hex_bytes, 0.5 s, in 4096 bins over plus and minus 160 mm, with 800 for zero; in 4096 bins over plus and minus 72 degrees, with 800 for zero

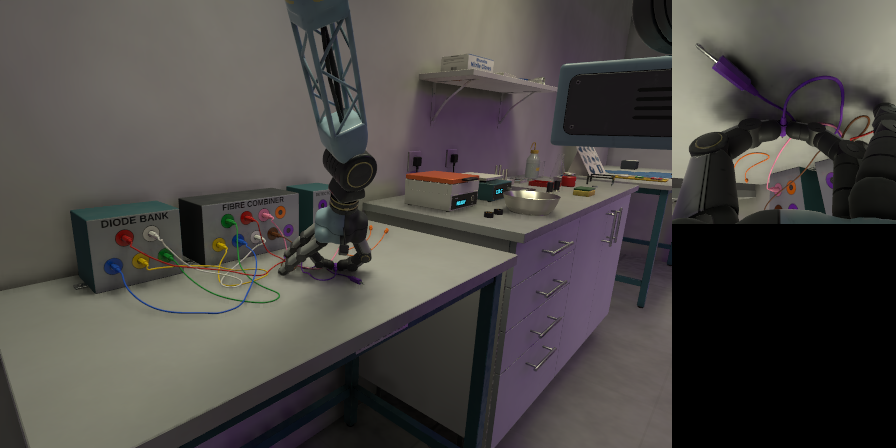R 3 321 892, -9 90 42, -100 -8 -3, 5, tips 0 -16 158, 30 117 163, 0 12 160, -30 112 167. Camera 330, 0 24 97, 100 -2 0

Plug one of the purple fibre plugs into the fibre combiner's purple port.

64189565272681C7C7FFF8008197F48007898448007D87DC80078984C
